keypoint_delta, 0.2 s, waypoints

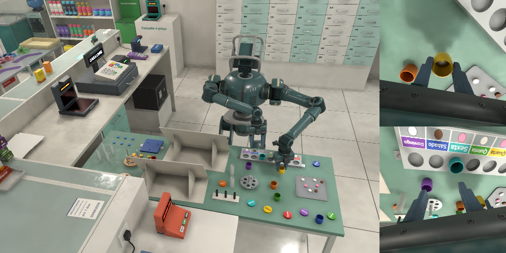R 351 1206 1409, 2 94 -33, 100 1 9, 58. L 471 1263 1247, 1 100 0, 98 -1 19, 37. Base. Camera 1335, -3 60 80, 100 6 0

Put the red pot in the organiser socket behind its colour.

R467460504490502517491502497 L507479537494500500505500502 B500500500
